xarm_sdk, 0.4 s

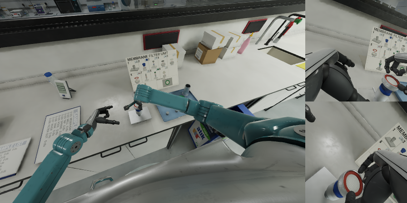R 483 -63 142, 0 -2 -100, 100 8 0, 30, tips 16 16 107, 16 79 108, 6 43 70. L 435 81 174, 17 -85 -50, -98 -19 0, 72, tips 15 12 123, 16 -106 124, 6 -44 74. Base. Camera 92 -25 653, 59 -20 -78, -33 -95 0
right.set_servo_cartesian([482.8, -62.6, 142.4, 180.0, 1.4, 94.7])
right.set_gripper_position(266)
right.move_thumb(16.1, 16.0, 106.9)
right.move_index(16.1, 78.7, 107.8)
right.move_middle(6.2, 43.4, 70.2)
left.set_servo_cartesian([435.0, 80.9, 173.5, 179.9, -60.1, -78.7])
left.set_gripper_position(638)
left.move_thumb(15.2, 12.3, 123.0)
left.move_index(15.6, -105.5, 123.8)
left.move_middle(6.1, -43.9, 74.4)
base.move(0.0, 0.0, 0.0)

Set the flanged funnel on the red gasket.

right.set_servo_cartesian([485.5, -87.6, 171.1, 178.5, -1.4, 91.7])
right.set_gripper_position(270)
right.move_thumb(16.0, 16.3, 106.8)
right.move_index(16.0, 78.2, 107.6)
right.move_middle(6.2, 43.6, 73.6)
left.set_servo_cartesian([435.1, 80.6, 173.5, 179.9, -60.1, -78.7])
left.set_gripper_position(634)
left.move_thumb(15.1, 11.9, 123.1)
left.move_index(15.8, -105.7, 124.2)
left.move_middle(6.1, -43.9, 74.3)
